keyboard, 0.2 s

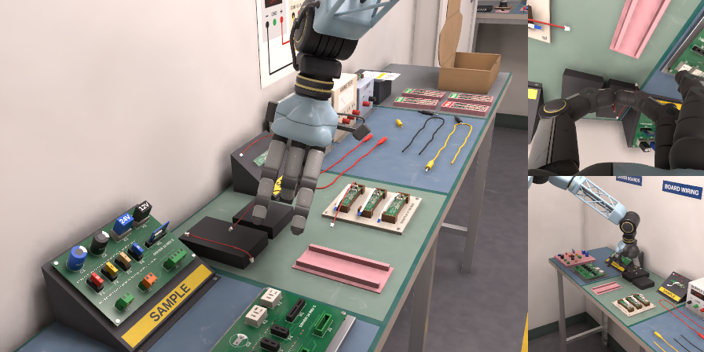R 20 410 754, -25 96 -13, -18 -17 -97, 0, tips 0 -13 158, 30 97 175, 0 8 161, -30 97 175. Camera 507, -2 44 90, 100 5 0

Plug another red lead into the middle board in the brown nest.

> d27 w21 i2 q11 l1 index 0 -1 1 ring 0 -2 1
